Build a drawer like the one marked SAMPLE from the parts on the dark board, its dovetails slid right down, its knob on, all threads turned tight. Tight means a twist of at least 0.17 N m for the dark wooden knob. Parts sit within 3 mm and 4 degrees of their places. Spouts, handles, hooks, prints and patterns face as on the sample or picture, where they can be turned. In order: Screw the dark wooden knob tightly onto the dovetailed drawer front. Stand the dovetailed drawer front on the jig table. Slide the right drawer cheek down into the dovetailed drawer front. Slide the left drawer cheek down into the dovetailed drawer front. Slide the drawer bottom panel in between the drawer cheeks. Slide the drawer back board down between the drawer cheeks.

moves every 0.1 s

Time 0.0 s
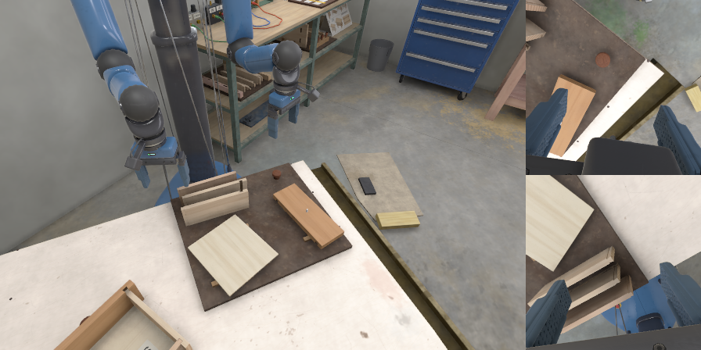C544 R437642386503600496400503500094e395596457 L515642446500600500564500577094e481608515

hold
B502498502
B507494506
B515487513
L499500498 B522482518
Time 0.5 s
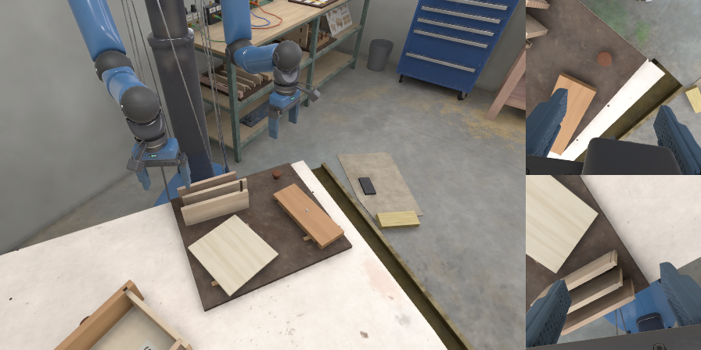C544 R438641383503600496400503497094e395596453 L515642445500600499562501579094e479608512

B527477523
B531474526
B532473527
B532474527
B530475526
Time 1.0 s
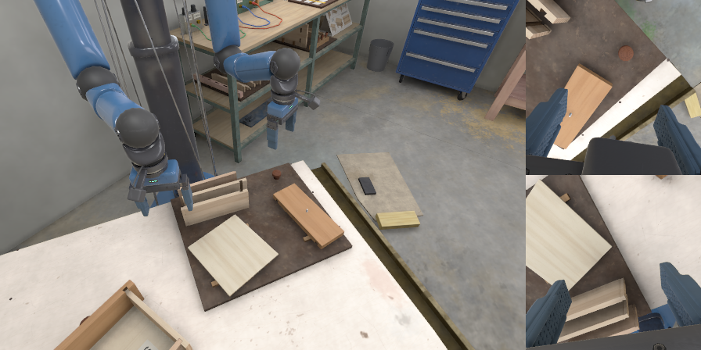C544 R443642364504600497401503487094e393596431 L513642433500600500554500584094e471608498

B526478524
B521482519
B515487513
B508493507
hold
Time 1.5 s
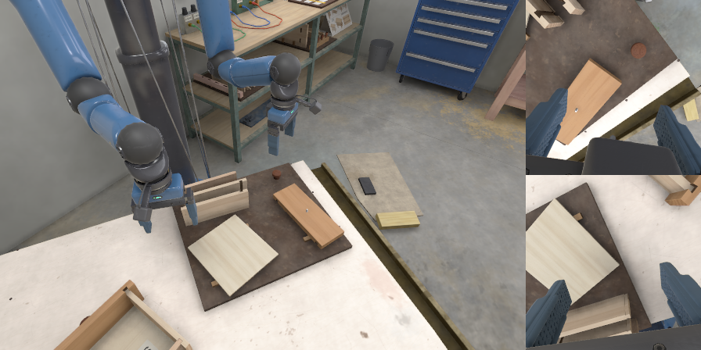C544 R447643354504600497402503482094e393596417 L513642428500600500549500587094e467608489

hold
hold
R500499501
hold
hold
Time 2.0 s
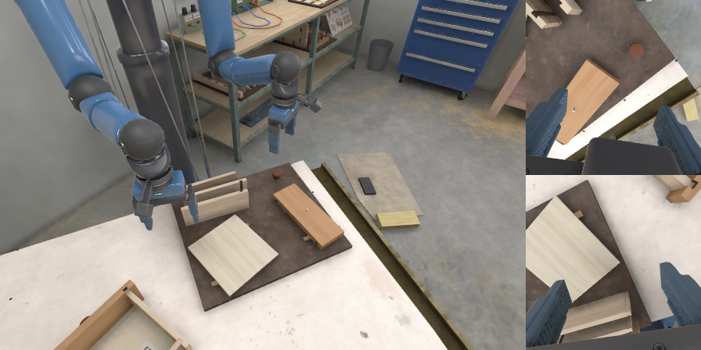C544 R447642356504600497402503482094e393596417 L513642429500600500549500587094e467608490

R494503499497501499476 L500501500500496500460 B500500500
R488506501493501499500 L500502502500490500500
R478510503488502498500 L500503503500482500500
R468511503483503496500 L499504503500476500500
R461507504480503496500 L499506503500472500500
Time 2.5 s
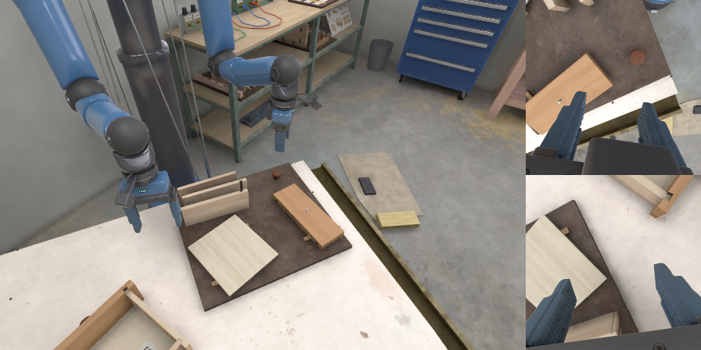C544 R436646356508597476401504485075e383603429 L513644430500600500520500598054e467608490

R458500505479503497500 L499506502500470500500
R458491508479502497500 L499506502500470500500
R459484511479501498500 L499507503500470500500
R462477512480501498500 L500507503500470500500
R464473513482501498500 L500506503500470500500
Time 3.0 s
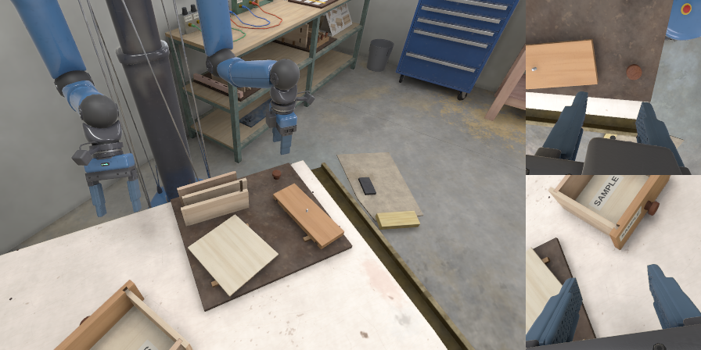C544 R413638362512580441401504486070e361608456 L513648431500600500463500593054e465608492

R467469514483500499500 L500506502500470500500
R469467514484500500500 L500506502500470500500
R472466514485500500500 L499506502500470500500
R476467513487499500500 L499507502500470500500
R483474510491499500500 L500507503500470500500
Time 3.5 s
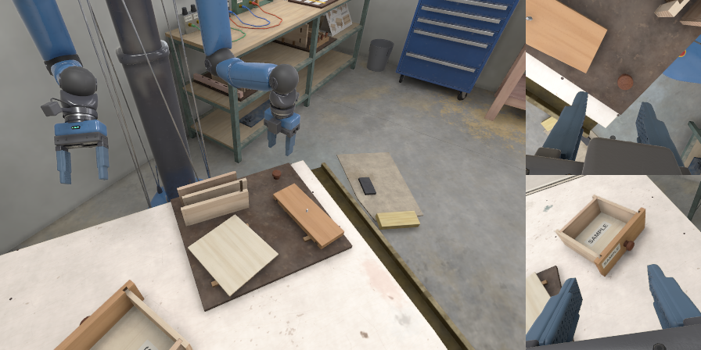C544 R398620369513561422401501484070e345603477 L513651432500600500418500558054e464608494

R490484506494500500500 L500506503500470500500
R496493503 L500506502500470500500
R499498500499500500500 L500507502500470500500
L500507502500470500500
L499506502500470500500
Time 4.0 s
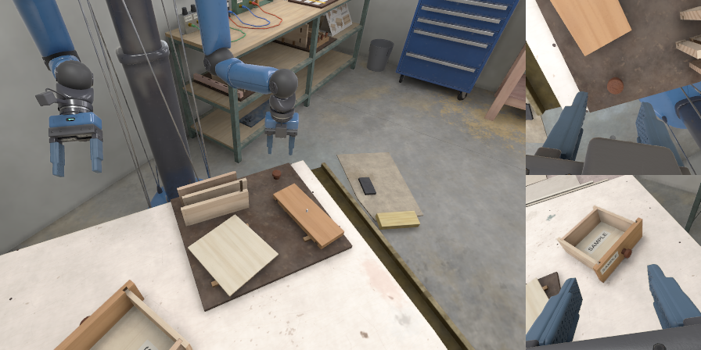C544 R396617370513558419401500484070e343601481 L513655434500600500400500503054e463608495

L499506502500470500500
L499506503500470500500
L500506503500470500500
L500506502500470500500
L500507502500470500500
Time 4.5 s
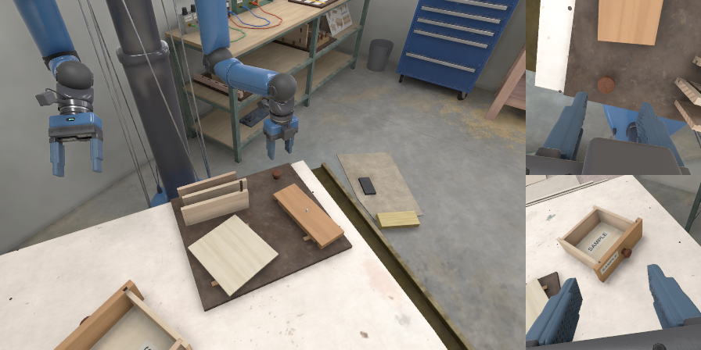C544 R396617370513558419401500484070e343601481 L512659435500600500414500448054e462608496

L499507502500470500500
L499506503500470500500
L500506503500470500500
L500506502500470500500
L499506502500470500500
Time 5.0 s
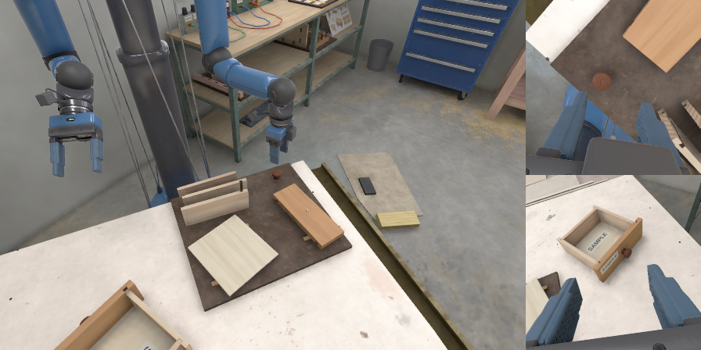C544 R396617370513558419401500484070e343601481 L512662436500600501457500410054e461608497

L499506503500470500500
L500506503500470500500
L500507502500470500500
L499507502500470500500
L499506503500470500500
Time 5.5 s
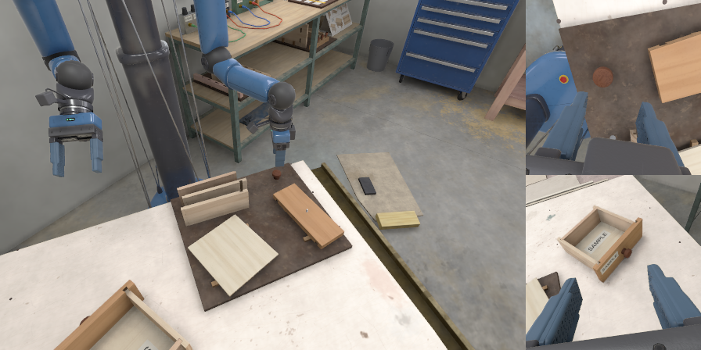C544 R396617370513558419401500484070e343601481 L512666438500600501513501401054e460608498

L500506502500470499500
L500506502500470499500
L499506503500470500500
L500506503499470500500
L500506502499470500500
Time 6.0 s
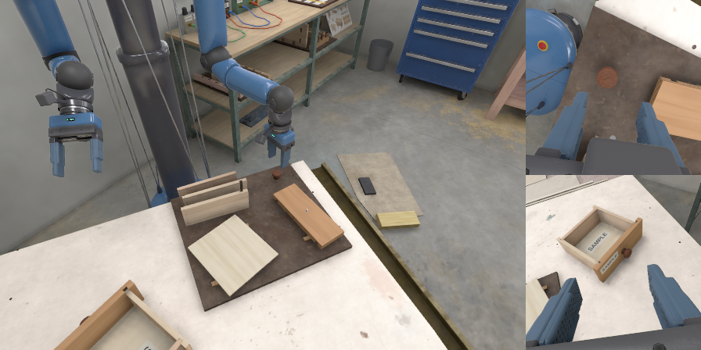C544 R396617370513558419401500484070e343601481 L512670439500600500565500424054e459608499

L499506502500470500500
L499507502500470500500
L500507502500470500500
L500506503500470500500
L499506503500470500500
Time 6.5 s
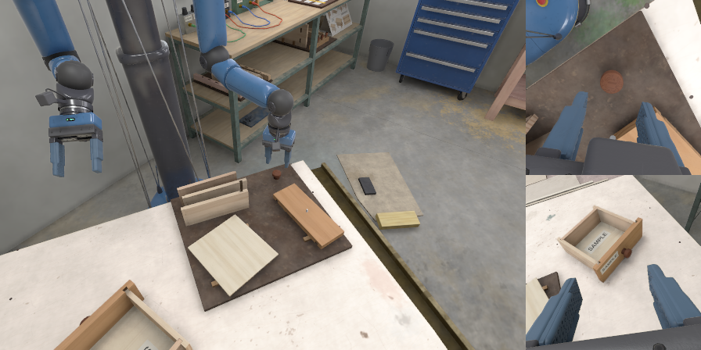C544 R396617370513558419401500484070e343601481 L512673440500600500596500472054e459608500

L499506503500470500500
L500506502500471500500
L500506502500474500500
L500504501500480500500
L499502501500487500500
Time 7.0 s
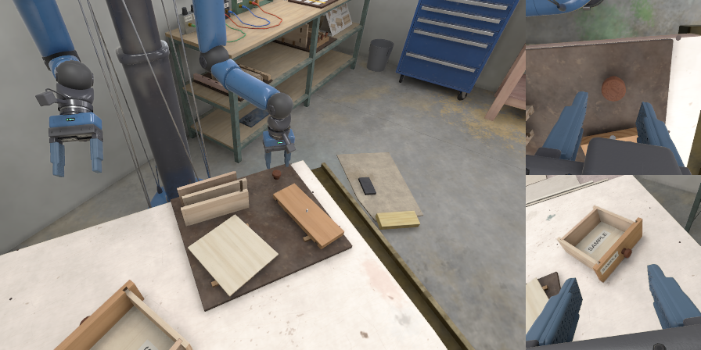C544 R396617370513558419401500484070e343601481 L511676441500600500598500519054e459608500

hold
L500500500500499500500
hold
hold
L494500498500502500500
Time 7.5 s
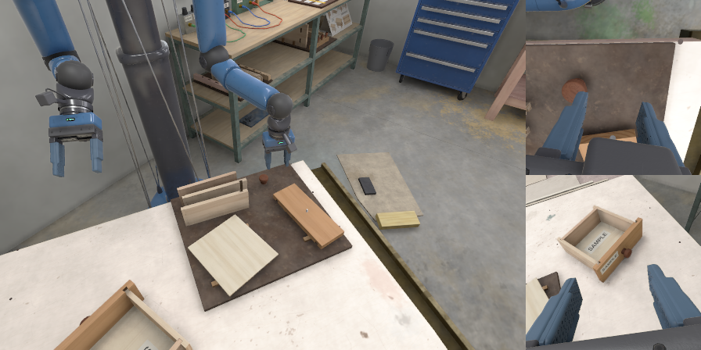C544 R396617370513558419401500484070e343601481 L511677441500600500598500521054e458608500

L487500495500505499500
L478500490500509499500
L472500487500512500500
L475501489500511500500
L484501493500507500500
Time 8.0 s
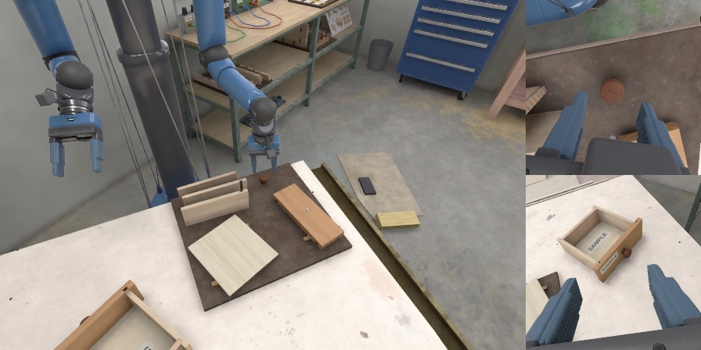C544 R396617370513558419401500484070e343601481 L499677436501600500600499504054e458608503

L493500497500503501500
L498500499
hold
hold
L502504501
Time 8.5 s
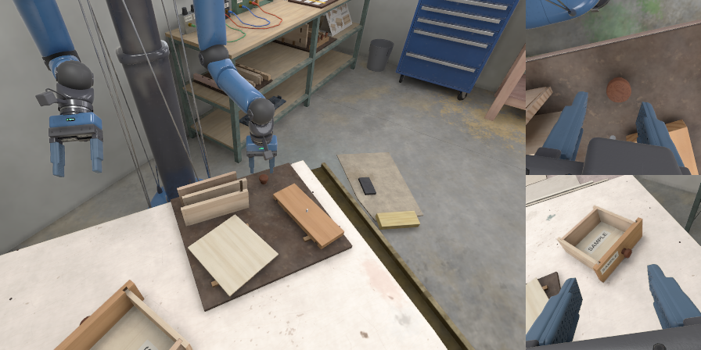C544 R396617370513558419401500484070e343601481 L498677435500600500600500502054e458608503

L504509502500499500500
L504516502500498500500
L503521501499498500500
L502522500
L501519500
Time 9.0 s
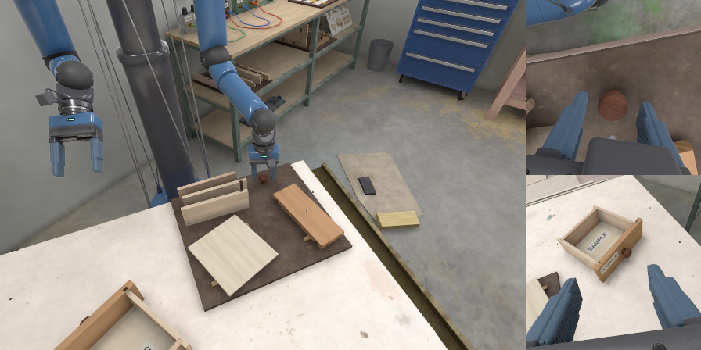C544 R396617370513558419401500484070e343601481 L500687436500600500600500505054e459608502

L500513500
L500507500
L500503500
hold
hold
L500500500500500500460
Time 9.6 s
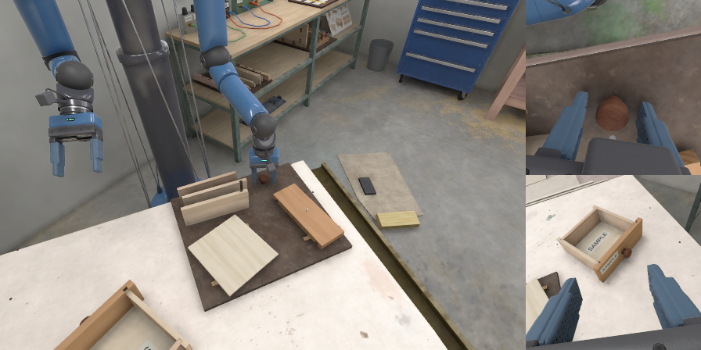C544 R396617370513558419401500484070e343601481 L500690436500600500600500505054e459608501

L500500500500500500460
L500500500500500500460
L500499500500500500460
L500499500500500500469
hold
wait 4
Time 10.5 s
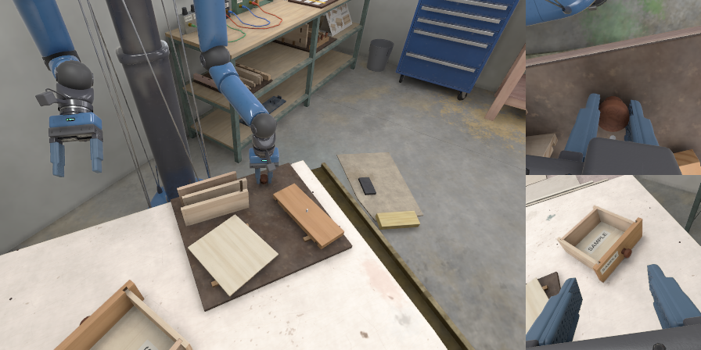C544 R396617370513558419401500484070e343601481 L500690436500600500600500505030e459608501

L500494500
L500486500
L503477497500499500500
L508472491500497500500
L516476481501495500500
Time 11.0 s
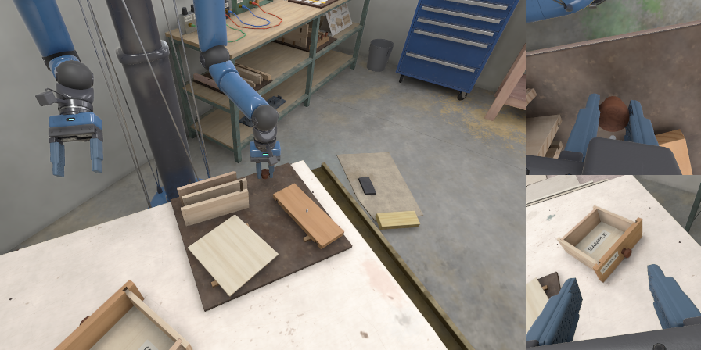C544 R396617370513558419401500484070e343601481 L501681434500600499600500507030e459608501

L524483472501493500500
L529489467500491500500
L530492465500491500500
L530492464500491500500
L531491464500490500500
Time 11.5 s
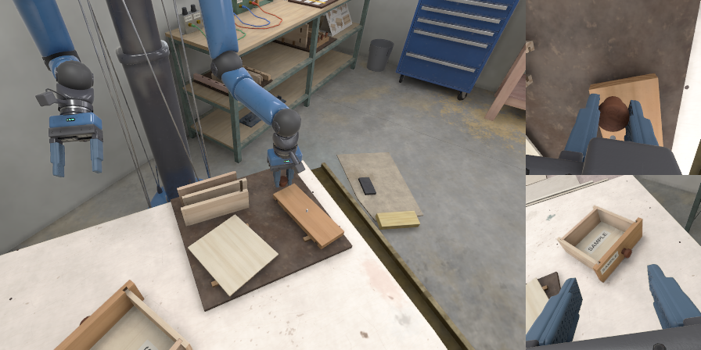C544 R396617370513558419401500484070e343601481 L517675416500600500597500522030e472606482

L531491465500490499500
L530491465499491499500
L526494469499492500500
L521497475500493500500
L513500485500496500500
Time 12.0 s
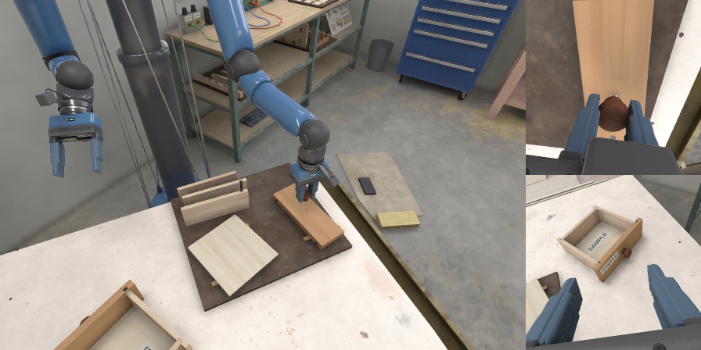C544 R396617370513558419401500484070e343601481 L532671399500600500592500538030e486598463

L506502494
L501502499
hold
hold
L500500500500499500500
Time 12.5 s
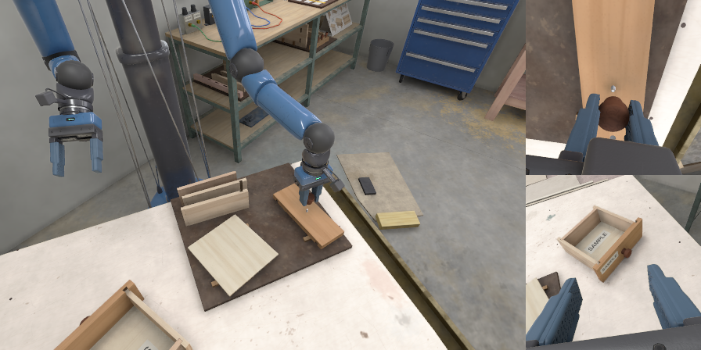C544 R396617370513558419401500484070e343601481 L533672397500600500592500539030e488597461

hold
hold
L500502500
L500505500
L500509499
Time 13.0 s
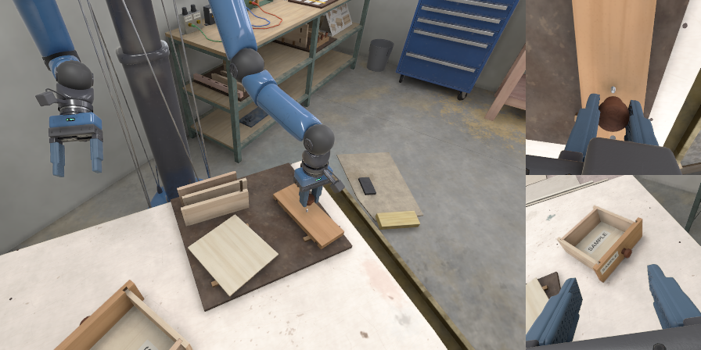C544 R396617370513558419401500484070e343601481 L533673397500600500592500540030e488597460

L500513499
L500514500
L500512500
L500509500
L500506500
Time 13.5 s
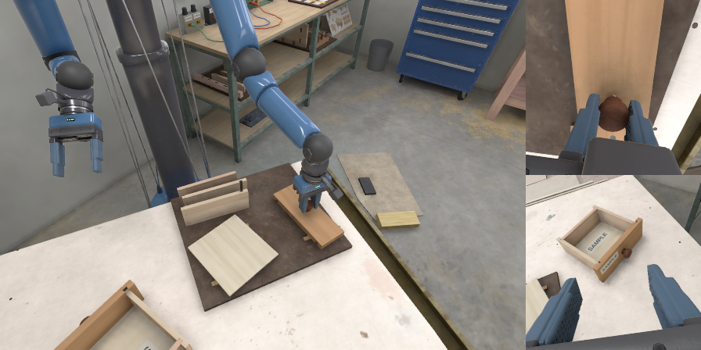C544 R396617370513558419401500484070e343601481 L533680397500600500592500540030e489595458

L500504500
L500503500
L500502500500501500500
hold
L500502501500500500500
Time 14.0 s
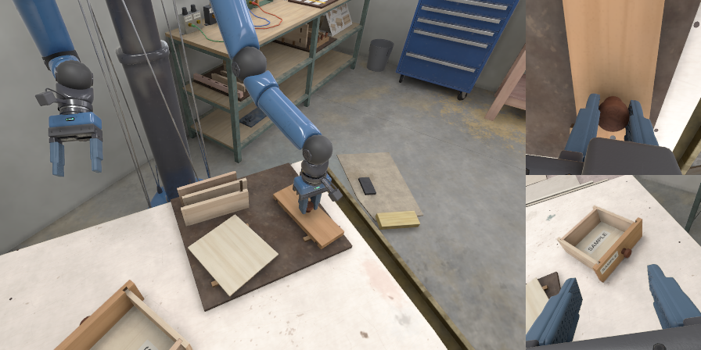C544 R396617371513558419401500484070e343601481 L533681397500600500592500539030e490595457

hold
hold
L499502501
L499502502
L498502501
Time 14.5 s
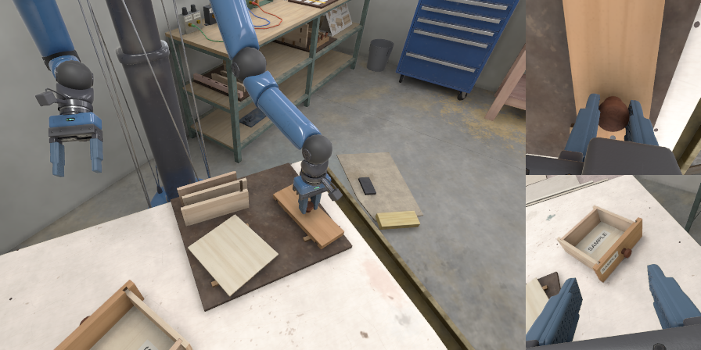C544 R396617370513558419401500484070e343601481 L533681397500600500592500540030e489595458

hold
L498502500
hold
L499502499
L500502499
L501502500
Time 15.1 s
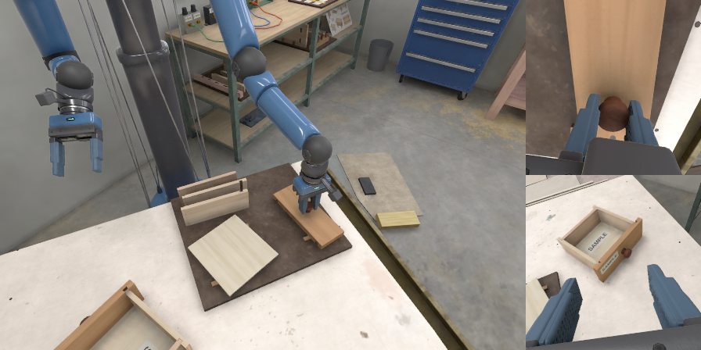C544 R396617371513558419401500484070e343601481 L533681396500600500592500540030e490595457

hold
L502502501
hold
L501502502
hold
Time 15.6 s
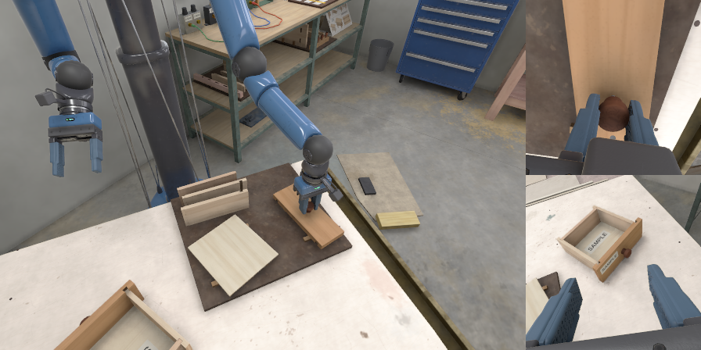C544 R396617370513558419401500484070e343601481 L534681396500600500592500540030e490595458

L500502503
L499502503
L498502502
hold
L498502501
L499502500
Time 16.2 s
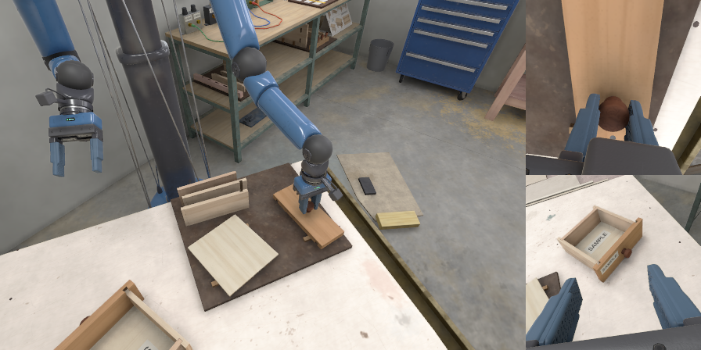C544 R396617370513558419401500484070e343601481 L534681397500600500592500540030e489595458

hold
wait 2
L498502501
L496502501
hold
L497502500
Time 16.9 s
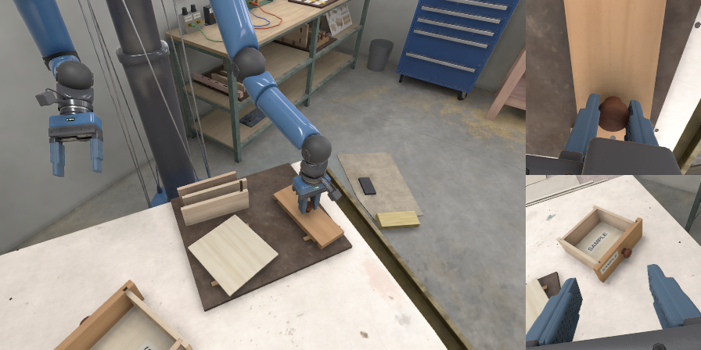C544 R396617370513558419401500484070e343601481 L533681397501600500592500540030e489595458

L498502499
L499502499
L500502499
L501502499
L502502499
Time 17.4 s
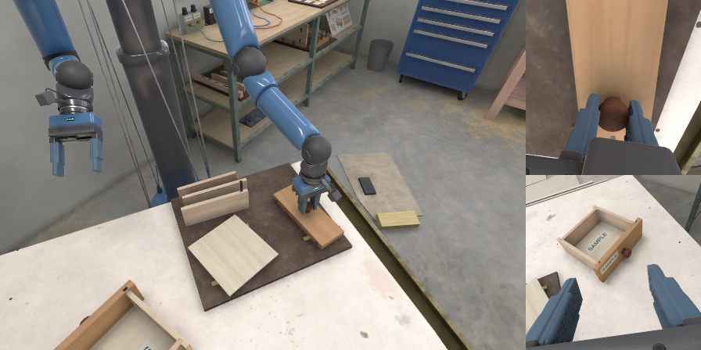C544 R396617371513558419401500484070e343601481 L533681396500600500592500540030e490595457

L502502499
L502502500
L502502501
L502502501
L502502502
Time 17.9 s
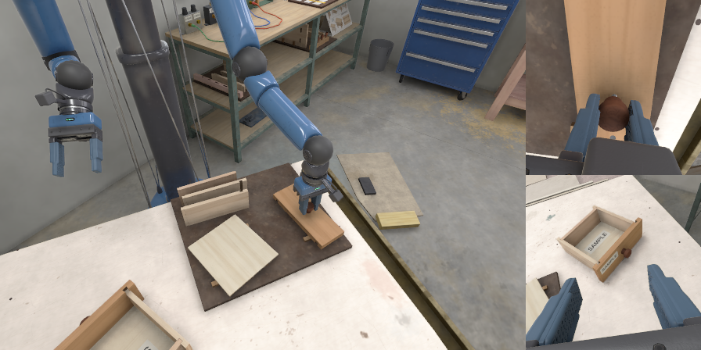C544 R396617370513558419401500484070e343601481 L534681396500600500592500540030e490594457

L502502503
hold
L500502503
L500502504
L499502504
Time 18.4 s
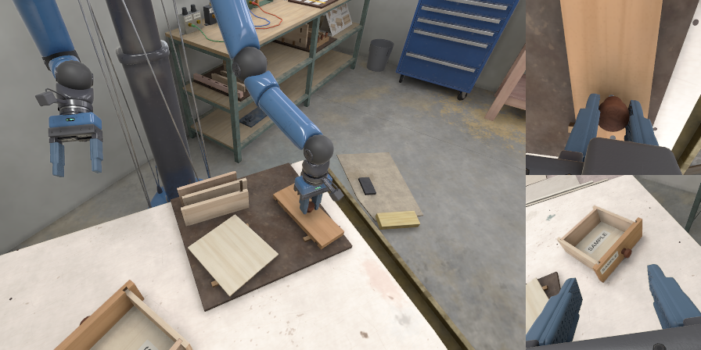C544 R396617370513558419401500484070e343601481 L534681397500600500592500540030e490595458

L498502503
L497502503
hold
L497502502
L497502501
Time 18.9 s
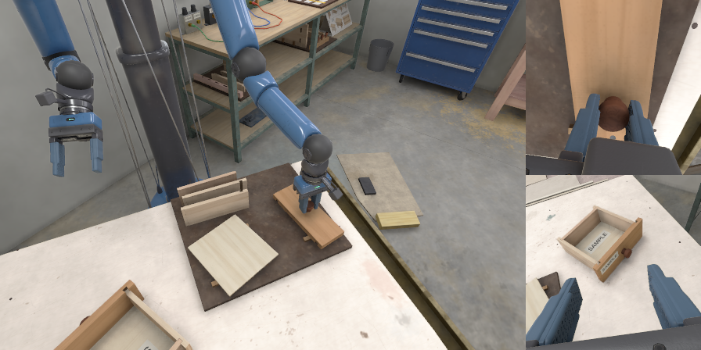C544 R396617370513558419401500484070e343601481 L533681397501600500592500540030e489595459

L497502500
hold
L500501499
L502500498
hold
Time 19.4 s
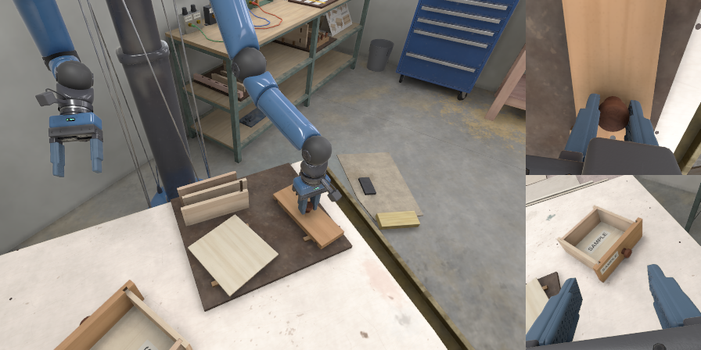C544 R396617370513558419401500484070e343601481 L533682397500600500592500540030e490595458

hold
hold
L500502500
L500504500500503500500
L500504500500517500500
L500502500500533500500
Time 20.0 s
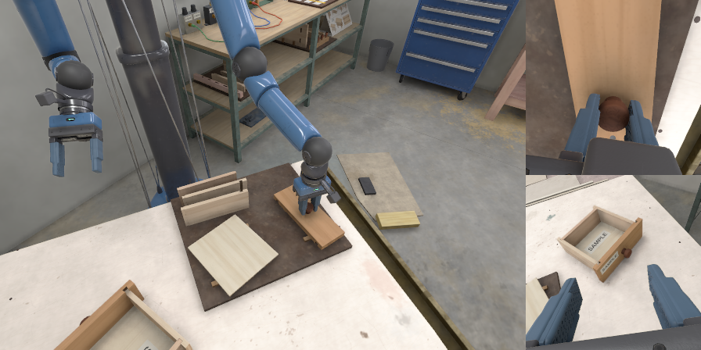C544 R396617370513558419401500484070e343601481 L533682397500600500596500529030e490594457

L499502501500546500500
L499502501500554500500
L499502501501557500500
L499502501500558499500
L499502501500558499500
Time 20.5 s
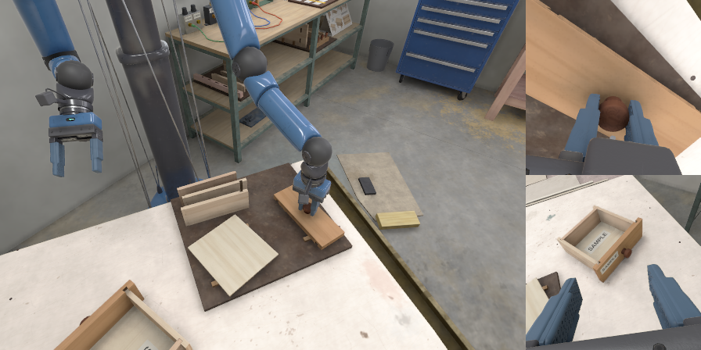C544 R396617370513558419401500484070e343601481 L533682397500600500577500436030e490595457

L499502501501558499500
L499502501500558499500
L499502501500558500500
L500502502500558500500
L500502502500558499500
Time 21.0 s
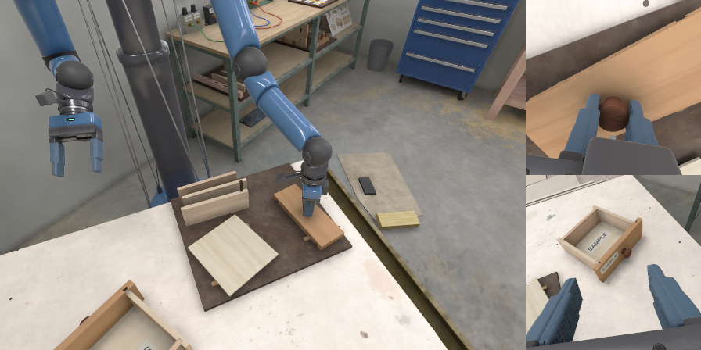C544 R396617370513558419401500484070e343601481 L533683397500600500479500402030e490594457

L500502502500558499500
L499502501500558499500
L500502501500557499500
L500502501500558500500
L500502501500558500500
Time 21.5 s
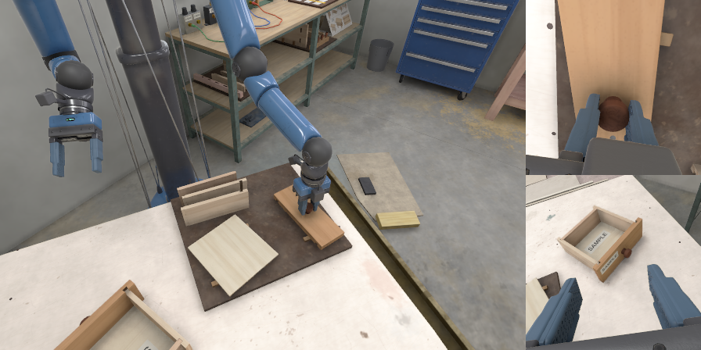C544 R396617370513558419401500484070e343601481 L533683397500600500403500474030e490594457

L500502501500558499500
L500502501500558500500
L500502501500558500500
L500502501500558500500
L500502501500558500500
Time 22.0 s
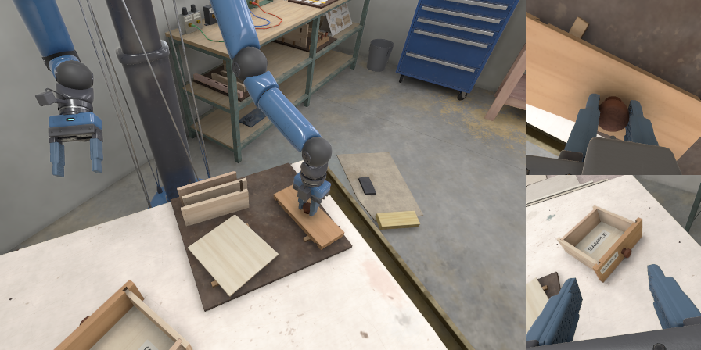C544 R396617370513558419401500484070e343601481 L533683397500600500433500574030e490594457

L501502501500557500500
L501502501500558500500
L500502501500558500500
L500502501500557500500
L500502501500551500500
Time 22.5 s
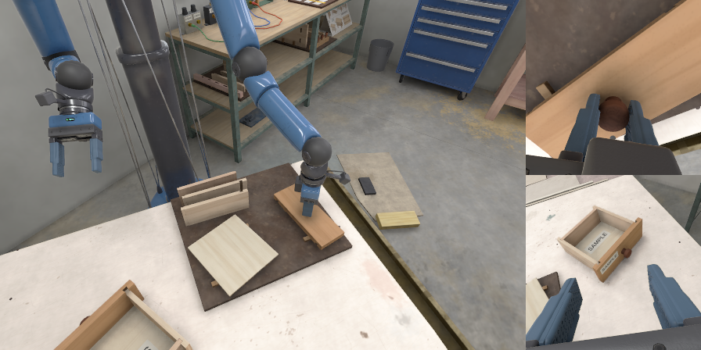C544 R396617370513558419401500484070e343601481 L533683397500600500534500594030e490594457

L500502501500541500500
L500502501500524500500
hold
hold
hold
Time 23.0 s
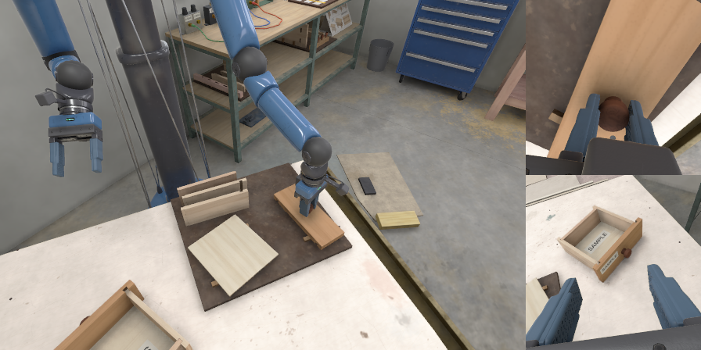C544 R396617370513558419401500484070e343601481 L533683397500600500567500574030e490594457

R507503502504499500476 L500497501
R515507504510498499500 L500491501
R525512507518496498500 L500481499
R535517510524494498500 L497473499499501501500
R540519513528492498500 L488468499497501505500
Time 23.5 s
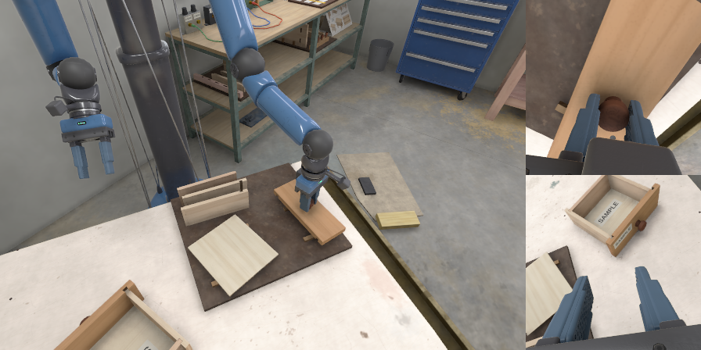C544 R407623373519575437402507480046e350605470 L533675397500600499567501574030e488597460

R542519514529490497500 L478467500495501510500
R542518515529489497500 L467467499492501514500
R542517515529488497500 L458468498490501518500
R541515515529487496500 L452470498488502520500
R540514515528486496500 L450472498487502521500
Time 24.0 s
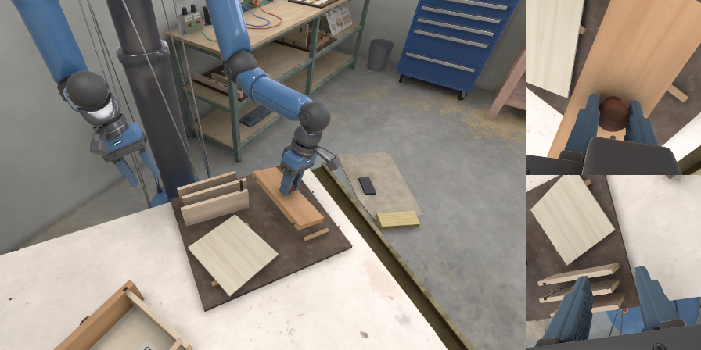C544 R430632381531594490409527468046e368608447 L514658396473595483565531570030e482602470

R538513514526485495500 L448476498487502522500
R536512513524485494500 L447479498487502523500
R533511512522486494500 L448484499487502523500
R530509512520487495500 L453489499488501521500
R527508510517488495500 L465493499491501516500
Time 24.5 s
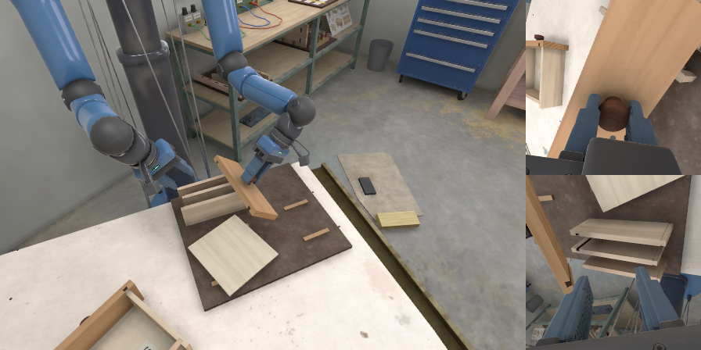C544 R449639388535585540422550462046e381603428 L486648395438570465547569556030e474606480

R523506508514489494500 L477496499494501511500
R516504506510493495500 L489498499
R510503503506496498500 L497500500499500502500
R504501502503498499500
L500499501
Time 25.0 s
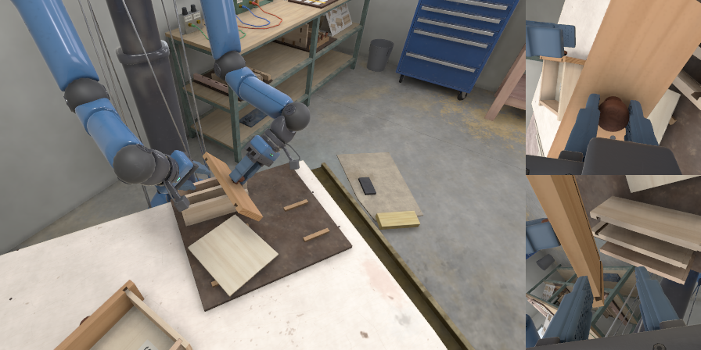C544 R457641391534574558431562462046e388599420 L480647395431562462540576551030e473606481

hold
R500500500
hold
hold
R503498502
